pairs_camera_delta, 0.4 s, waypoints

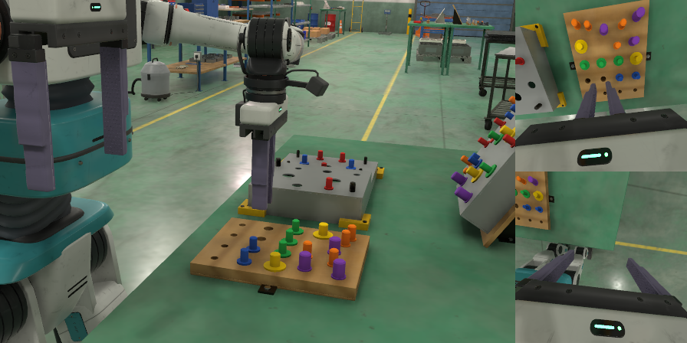R -181 -13 608, -3 96 29, -27 27 -92, 128. L 8 45 973, -3 95 30, -25 28 -92, 23. Base. Camera 413, 3 -96 -29

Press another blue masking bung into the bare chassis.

R: position x=+0 y=+0 z=+0 rotation rx=+0.1 ry=+0.0 rz=+0.0 | L: position x=-14 y=+34 z=-44 rotation rx=-0.6 ry=+1.2 rz=+0.3 | base forward=+0 left=+0 turn_left=+0.0
